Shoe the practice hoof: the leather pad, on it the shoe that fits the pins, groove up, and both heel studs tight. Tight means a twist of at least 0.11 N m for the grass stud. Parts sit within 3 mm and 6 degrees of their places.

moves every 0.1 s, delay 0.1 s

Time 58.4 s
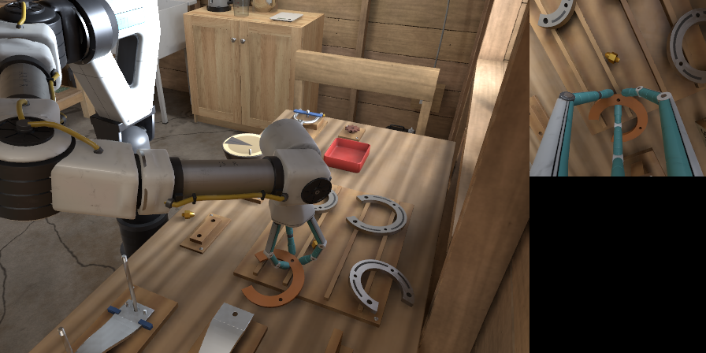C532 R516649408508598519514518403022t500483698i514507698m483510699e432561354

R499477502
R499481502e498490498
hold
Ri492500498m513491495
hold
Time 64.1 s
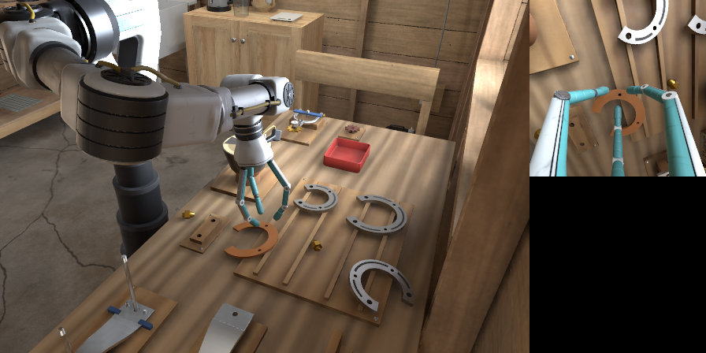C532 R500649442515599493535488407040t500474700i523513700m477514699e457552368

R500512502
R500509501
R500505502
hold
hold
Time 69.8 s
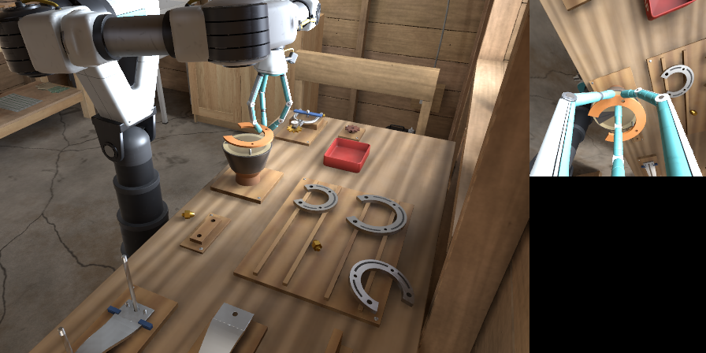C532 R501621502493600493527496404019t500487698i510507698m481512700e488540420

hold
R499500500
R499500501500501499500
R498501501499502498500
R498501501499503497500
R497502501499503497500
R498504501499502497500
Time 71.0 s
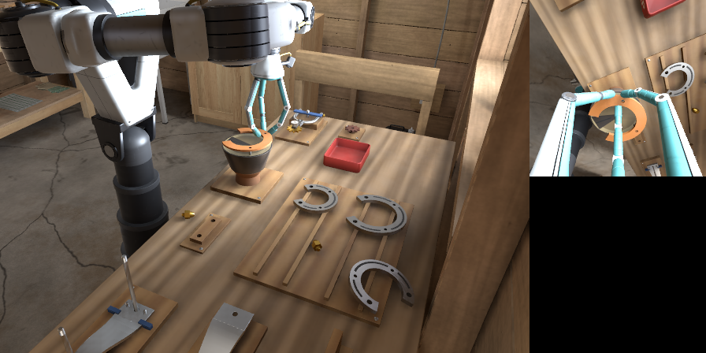C532 R500624501497600492523493403019t500487698i511507698m481512700e489540420

R499507501
hold
hold
hold
Rt499504499i494501498m513491495
Rt500501500i498500500m504497499
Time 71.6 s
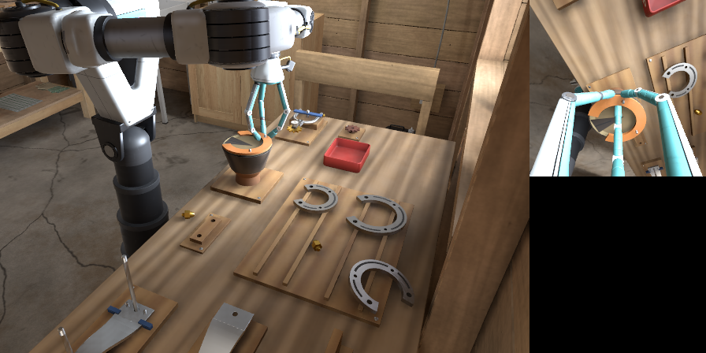C532 R500626501497600492523493403019t500487698i511507698m481512700e489541420

Rt500499500i501500500m499500500
Rt500499500i501501500m499501500
Rt500498500i502502500m499501500
Rt500497500i502502500m498501500
Rt500492500i507505500m495503500
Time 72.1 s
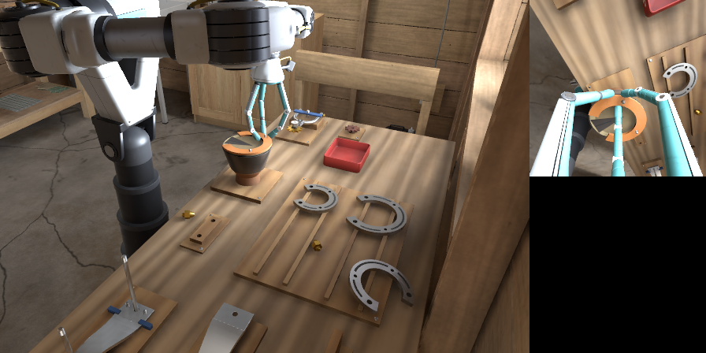C532 R500626501497600492523493403023t500485698i512507698m479513700e489541420

Rt500489501i510506501m492504500
Rm492504500
hold
R500499501i502501500m500499500
R500496501m504498500
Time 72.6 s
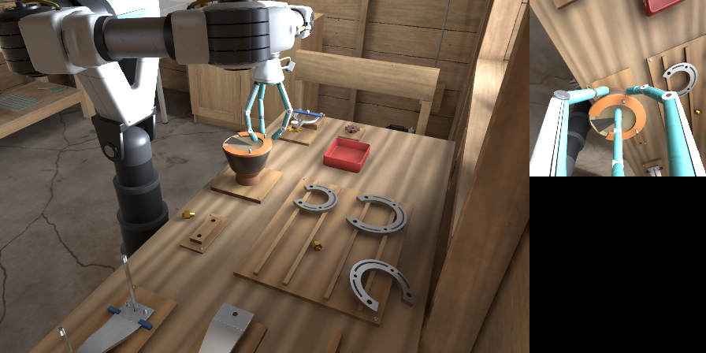C532 R500627501497600492523493403045t500473699i522513699m470517700e489541420

R500491500t500501500m502499500
R503484495500498500500i500499500m505497500
R507479488500495500500t500502499i498498499m503498499
R515478475501490501500t500508498i489493497m511493497
R523481462501486503500t500500501i500500501m501500500
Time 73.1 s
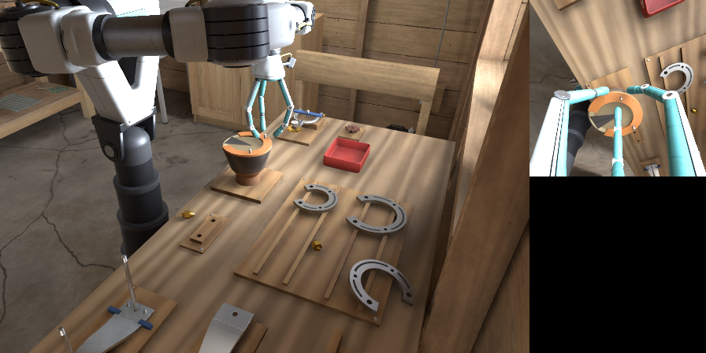C532 R501623500497600492524493403041t500474699i523513699m475514699e488539419

R530488449501482504500t500497501m499500501
R534495442501480504500i506504502
R536502439502479504500
R537505437502479504500
R537508437502478504500
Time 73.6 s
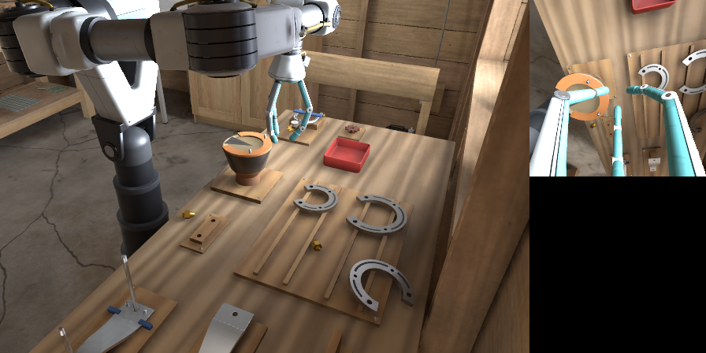C532 R512619482494600493545497411040t500474699i523513700m477513699e483539404

R537510437502478503500
R537512438502478503500
R537513438502478503500
R537514438503478503500
R537515438503478503500
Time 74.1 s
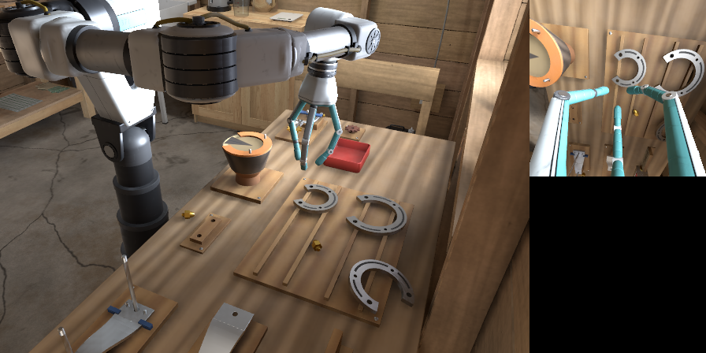C532 R526623457491599495569503427040t500474699i523513700m477513699e477544392

R536515438503478503500
R536516438503478503500
R535518438503478503500
R535520439503479503500
R534523440503479503500
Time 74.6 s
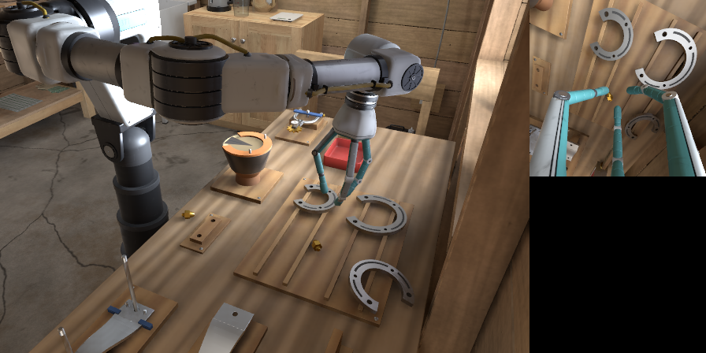C532 R541629433487599497586509450040t500474699i523513700m477513699e475549388

R532526442503479503500
R527528449503480502500
R521529458502483501500
R513525471501488500500
R507518484501492500500
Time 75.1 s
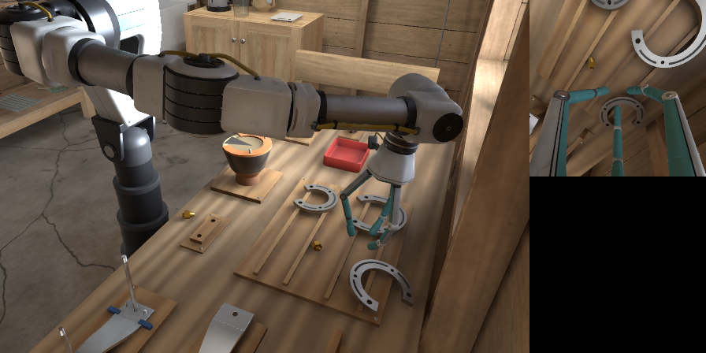C532 R552639411484599498596515475040t500474699i523513700m477513699e478556392

R502510493
hold
hold
R499500501
hold
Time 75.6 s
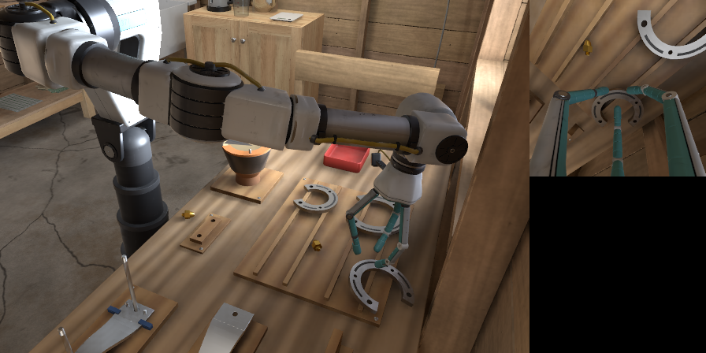C532 R554644407484599498597515482040t500474699i523513700m477513699e478559394

hold
R499500502
R499502502
R498506502500500501500
R498509502
R497512501
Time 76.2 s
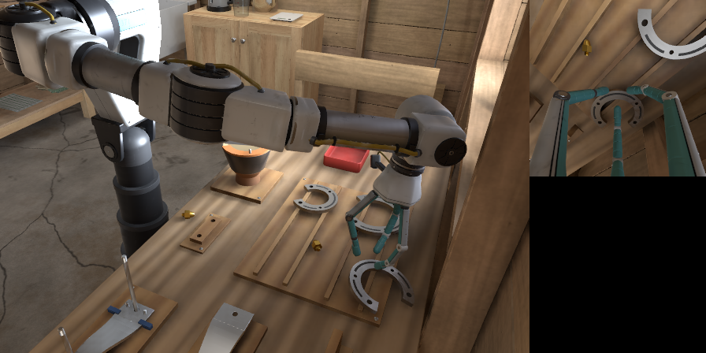C532 R554646407484599498597516482040t500474699i523513700m477513699e478559394

R497513501
R497511501
R497508501
hold
hold
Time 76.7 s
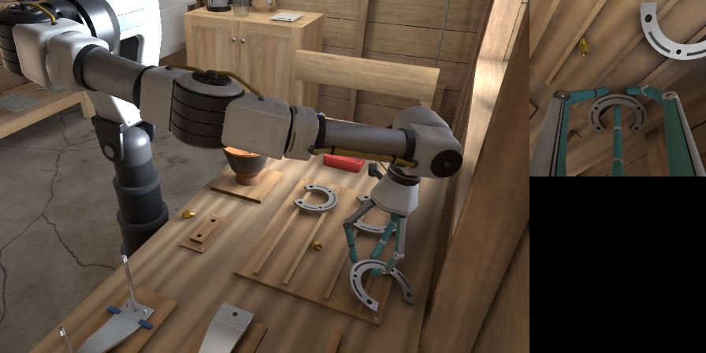C532 R553650407483599498597516482040t500474699i523513700m477513699e478562395

R499500501
Rt500502500i497498500m502499500
Rt500508500i492495500m507496500
Rt500512500i489494500m510495500
Rt500511500i495497500m510495500
Rt500509496i486492494m515492494
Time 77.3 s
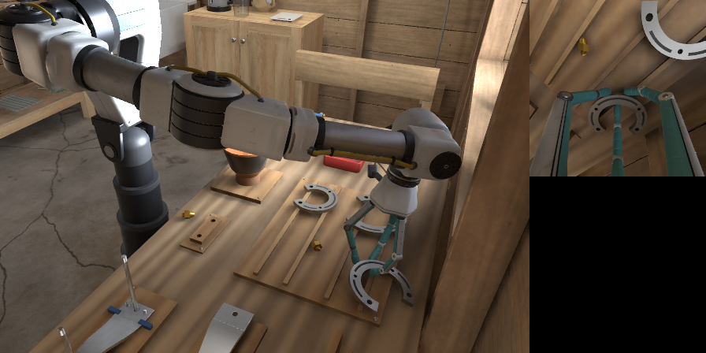C532 R553651407483599498597516482027t500480700i517509700m482510700e478562395

Rt500520490i470484485m531482484
Rt500532484i457477475m546472472
Ri462486480m546472472
Rt500529486i467497485m550466467
R500498502t500528487i468500486m547463468
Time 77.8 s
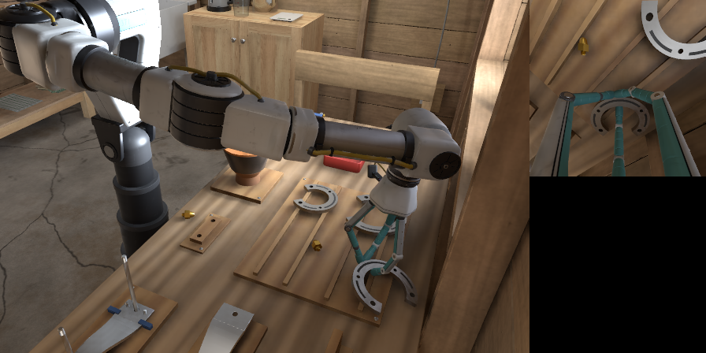C532 R553651407483599498597516482014t500488695i506494694m484514699e478562395

R500496502i466502486m541458470
R499490502t500529487i465491480m534457473
R499484502t500521491i472497487m521462482
R499478501t500517494i477500492m516465487
R499474501t500521492i473499489m520463483
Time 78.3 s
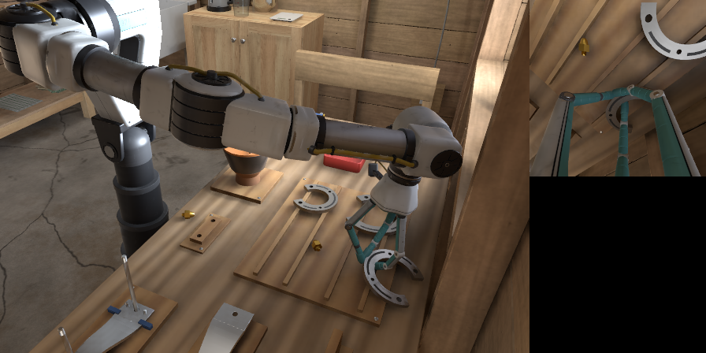C532 R553650407483599498597516482015t500489695i507490692m497518696e478561394

R499475501t500525489i469496485m526461479
R499479502t500532485i465493482m531457473
R499486502t500529487m532459474
Rt500531485m530456473
Rt500529487m529455474
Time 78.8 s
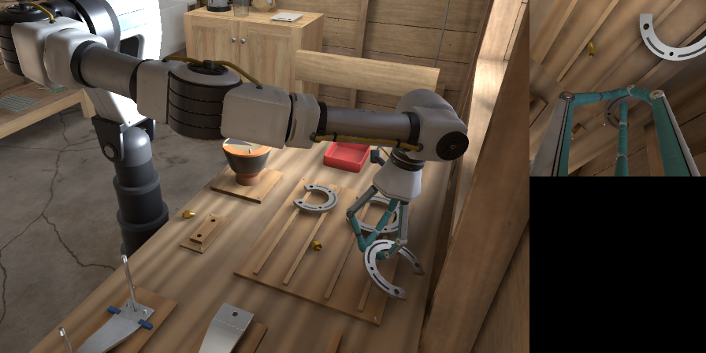C532 R553642407483598498597517482015t500488695i506490692m495517697e478557393

Rm531459474
Rm528455473
Rm531460474
Rm527454474
Rm527453474
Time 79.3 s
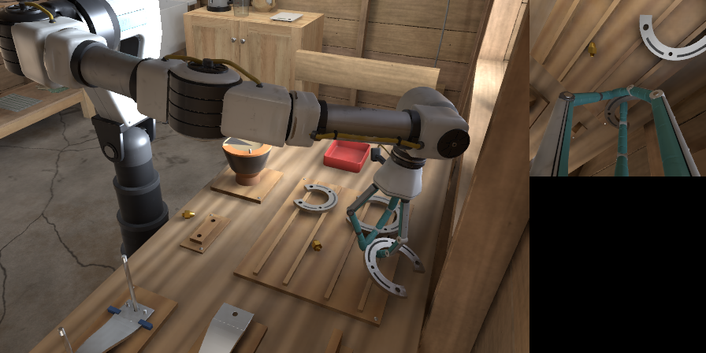C532 R553642407483598498597517482015t500488695i506490692m495517697e478557393

R499497502m530460474
Rm527453473
Rm530460474
hold
Rm526452473
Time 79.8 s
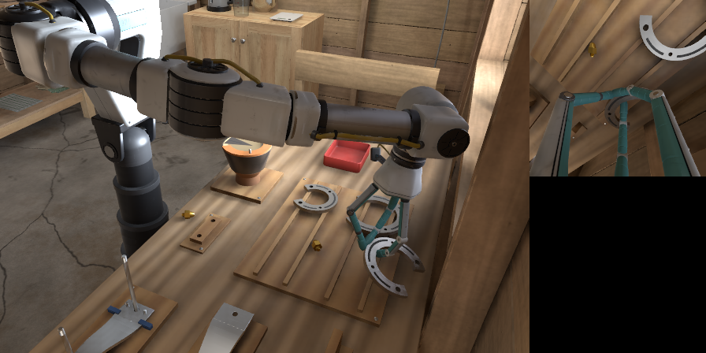C532 R553641407483598498597517482015t500488695i506489692m495517697e478557393

Rm530459474
hold
hold
R499493502499501499500t500532485i462493479m532458471
R498488502499503499500t500524489i470494485m530470478
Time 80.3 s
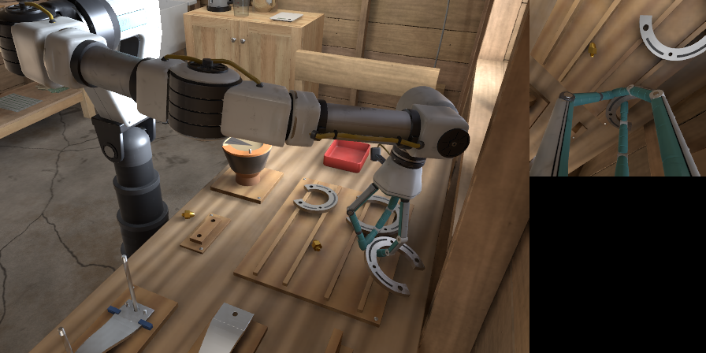C532 R553641407483598498597517482015t500488695i506489692m497518697e478557393

R494475504499507498500t500508497i489498496m509489495
R489462506499513496500t500499500i500501500m497499500
R482447509498520494500t500498500i500501500m494498501
R474437511497527492500t500498500i501501500m495498501e472465462
R466434515497531492500t500491502i510510503m487501502
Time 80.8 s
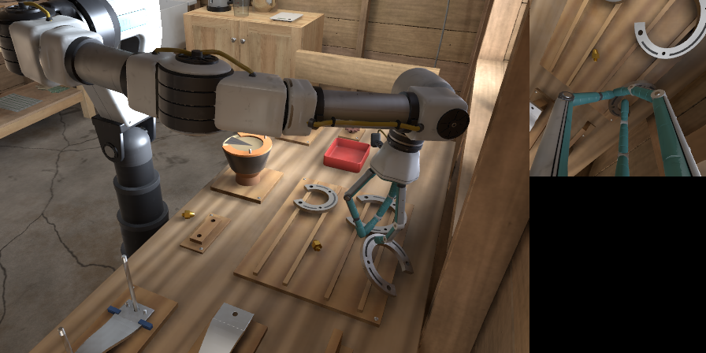C532 R551632408486599499595513471015t500487695i508491693m497517696e474552387

R462434517498534492500t500483503i517515505m481501502
R460437519499533492500t500478503i519522505m477502502
R461443518500531493500t500485502i514517503m484501501
R468455516500525495500t500494501i507511502
R476467512501518497500t500500501i503505501
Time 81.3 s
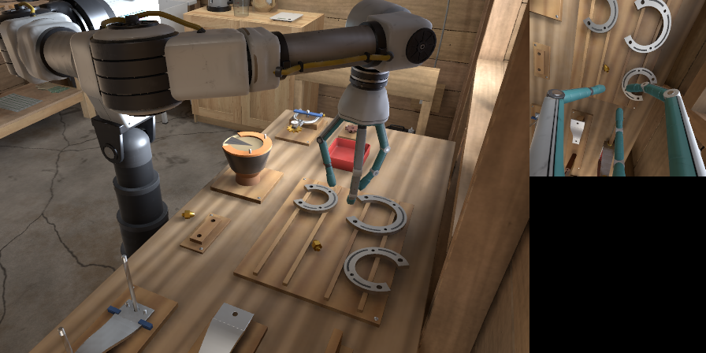C532 R538608414497600499576501435054t500464699i528513698m472519699e461538373

R486481507500511498500m498500500
hold
R498495502500502500500
R499498502
hold
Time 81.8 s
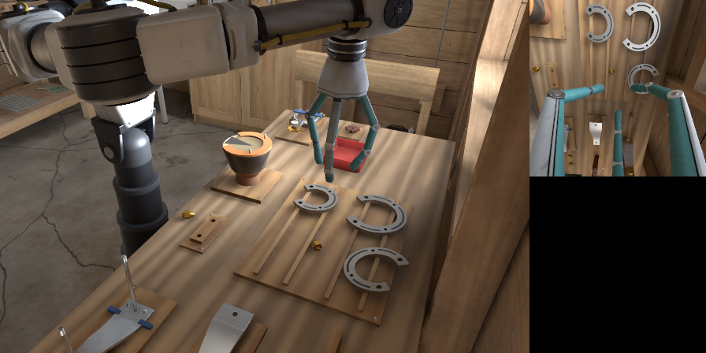C532 R533600416501600500564499423059t500464700i531517699m469519699e457534370

hold
Rt500503500i498499500m502499500
Rt500505500i496498500m507496500
Rt500505500i496498500m508495500
Rt500505500i496498500m504497500
Rt500505500i496498500m503498500
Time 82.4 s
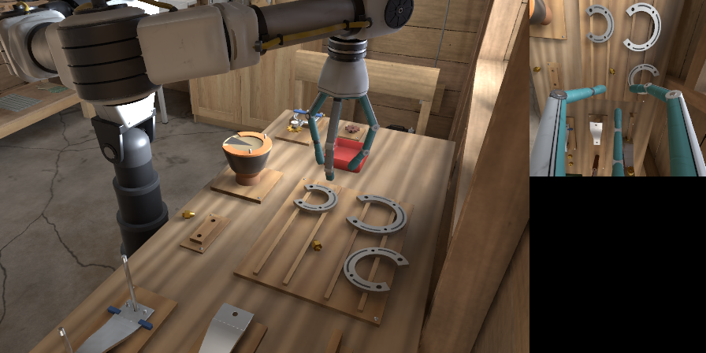C532 R532600416500600500564500423050t500468700i528516699m474515699e457534370

Rt500501500i499500500m500499500
Rt500510497i488493497m512493497
Rt500501500i498499500m501499500
R500498502t500507498i492495498m507496498e499496500
R501496501t500496502i504502502m495503502e499496500
